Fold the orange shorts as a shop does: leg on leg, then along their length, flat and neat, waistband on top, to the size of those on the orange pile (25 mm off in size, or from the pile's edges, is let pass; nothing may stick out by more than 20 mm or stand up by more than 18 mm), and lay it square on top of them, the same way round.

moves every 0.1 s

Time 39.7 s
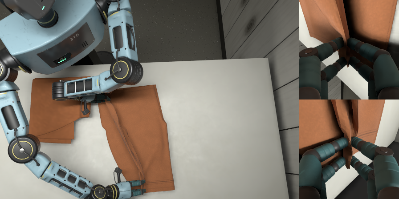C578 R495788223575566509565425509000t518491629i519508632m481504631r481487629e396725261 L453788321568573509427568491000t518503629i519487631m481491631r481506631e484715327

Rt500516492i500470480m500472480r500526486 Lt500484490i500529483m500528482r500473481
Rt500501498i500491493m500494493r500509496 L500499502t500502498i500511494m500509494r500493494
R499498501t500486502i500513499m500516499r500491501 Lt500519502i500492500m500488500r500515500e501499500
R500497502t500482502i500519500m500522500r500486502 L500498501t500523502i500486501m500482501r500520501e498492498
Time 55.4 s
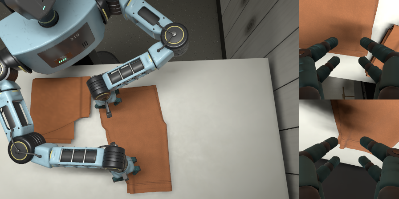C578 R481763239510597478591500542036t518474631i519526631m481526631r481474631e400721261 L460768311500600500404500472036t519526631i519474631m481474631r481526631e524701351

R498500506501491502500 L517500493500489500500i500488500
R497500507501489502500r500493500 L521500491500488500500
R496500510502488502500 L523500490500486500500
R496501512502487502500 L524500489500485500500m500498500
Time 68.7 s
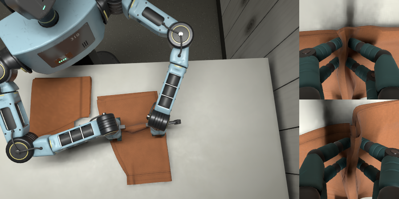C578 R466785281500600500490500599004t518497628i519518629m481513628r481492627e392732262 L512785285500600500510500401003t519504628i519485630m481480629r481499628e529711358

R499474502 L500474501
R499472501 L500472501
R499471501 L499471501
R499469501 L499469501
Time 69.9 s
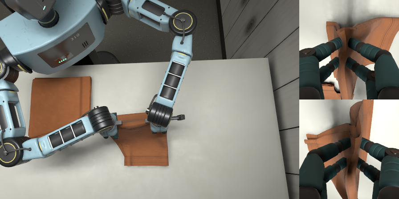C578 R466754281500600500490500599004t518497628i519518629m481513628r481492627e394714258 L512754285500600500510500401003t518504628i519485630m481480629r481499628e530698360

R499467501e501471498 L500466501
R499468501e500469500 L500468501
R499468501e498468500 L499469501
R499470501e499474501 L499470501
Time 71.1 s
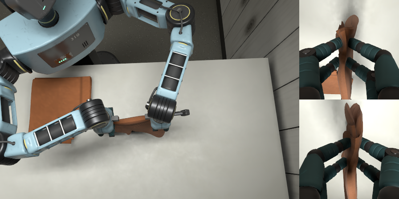C578 R466728281500600500489500599004t518497628i519518629m481513628r481492627e395692259 L512728285500600500510500401003t518504628i519485630m481480629r481499628e527688359

R499487500e498486503 L499487501
R498489501e498491502 L499490501
R499492500e498495501 L499492501
R499495501
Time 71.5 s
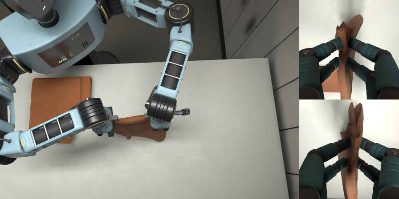C578 R466725281500600500490500599004t518497628i519518629m481513628r481492627e394688260 L512725285500600500510500401003t518504628i519485630m481480629r481499628e526686359

hold
hold
hold
hold
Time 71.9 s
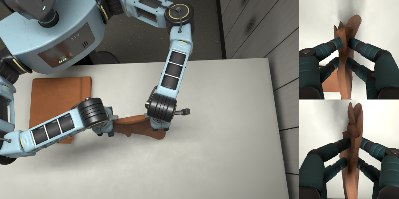C578 R466725281500600500490500599004t518497628i519518629m481513628r481492627e395688260 L512725285500600500510500401003t518504628i519485630m481480629r481499628e526686359

hold
hold
hold
hold
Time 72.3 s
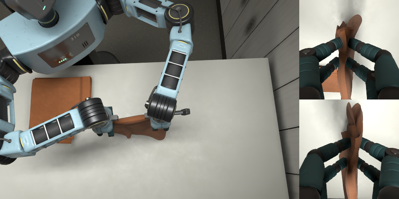C578 R466725281500600500490500599004t518497628i519518629m481513628r481492627e395688260 L512725285500600500510500401003t518504628i519485630m481480629r481499628e526686359

hold
hold
hold
hold
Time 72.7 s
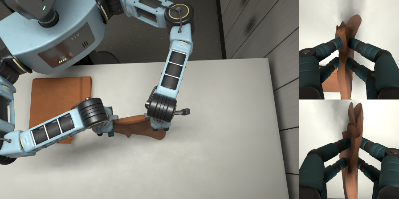C578 R466725281500600500490500599004t518497628i519518629m481513628r481492627e395688260 L512725285500600500510500401003t518504628i519485630m481480629r481499628e526686359

hold
hold
hold
hold
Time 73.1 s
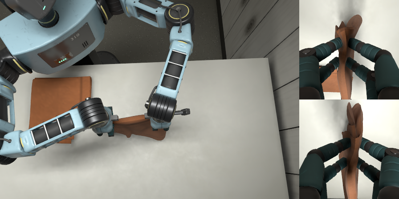C578 R466725281500600500490500599004t518497628i519518629m481513628r481492627e395688260 L512725285500600500510500401003t518504628i519485630m481480629r481499628e526686359

hold
hold
hold
hold
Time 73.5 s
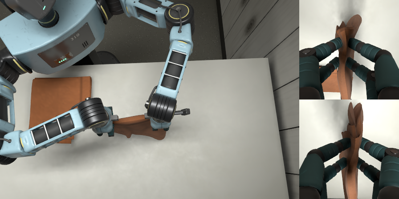C578 R466725281500600500490500599004t518497628i519518629m481513628r481492627e395688260 L512725285500600500510500401003t518504628i519485630m481480629r481499628e526686359

hold
hold
hold
hold
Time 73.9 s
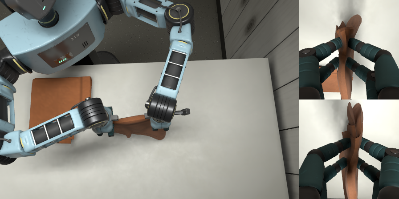C578 R466725281500600500490500599004t518497628i519518629m481513628r481492627e395688260 L512725285500600500510500401003t518504628i519485630m481480629r481499628e526686359

hold
hold
hold
hold
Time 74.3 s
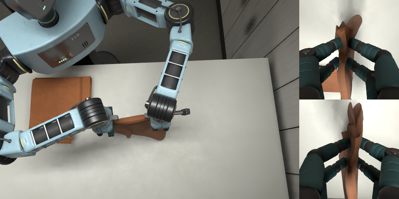C578 R466725281500600500490500599004t518497628i519518629m481513628r481492627e395688260 L512725285500600500510500401003t518504628i519485630m481480629r481499628e526686359

hold
hold
hold
hold
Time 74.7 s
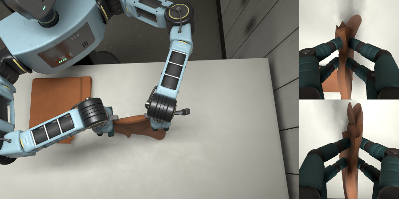C578 R466725281500600500490500599004t518497628i519518629m481513628r481492627e395688260 L512725285500600500510500401003t518504628i519485630m481480629r481499628e526686359

hold
hold
hold
hold
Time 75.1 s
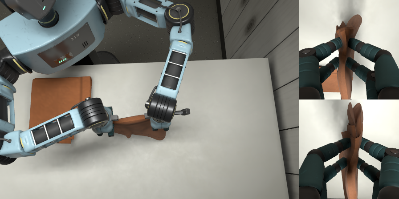C578 R466725281500600500490500599004t518497628i519518629m481513628r481492627e395688260 L512725285500600500510500401003t518504628i519485630m481480629r481499628e526686359

hold
hold
hold
hold
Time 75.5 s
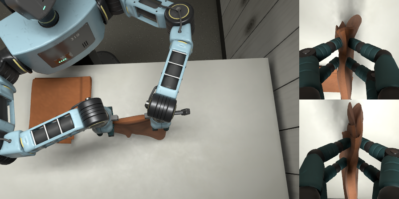C578 R466725281500600500490500599004t518497628i519518629m481513628r481492627e395688260 L512725285500600500510500401003t518504628i519485630m481480629r481499628e526686359

hold
hold
hold
R501499499499498499500 L502499503499497500500
R504498497497495499500 L504498505498495500500
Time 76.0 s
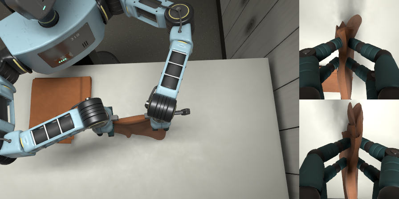C578 R466725281500600500489500599004t518497628i519518629m481513628r481492627e395688260 L512725285500600500511500401003t518504628i519485630m481480629r481499628e526686359

R507498495496493499500 L506498507498493500500
R509498494495492499500r500523486 L507498508498492500500
R510499494495491499500 L508499509497490499500
R510499493494490498500t500520488 L508499509497489499500
